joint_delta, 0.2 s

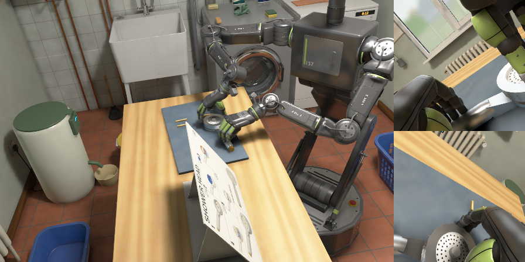R joints 91 57 -104 122 49 -94 115, 452 -284 911, 1 1 -100, 69 -73 0, 89, tips 16 -6 125, 24 97 125, 7 97 125, -10 42 56, -22 42 51. L joints 45 1 -68 94 -6 -61 53, 507 -172 897, 43 -24 -87, -76 42 -49, 19, tips 15 -28 124, 21 -62 126, 3 -62 125, -12 -61 122, -27 -58 110. Torso joints 408. Base. Camera 1352 601 1766, -54 -60 -58, -69 72 -10

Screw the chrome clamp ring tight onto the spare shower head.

R497415513418607373702485t501510502i499493501m500494500r500500501l500500500 L500500500498501500500485t501474491i500517493m501510496r500503499l500500500 T498 B500500500
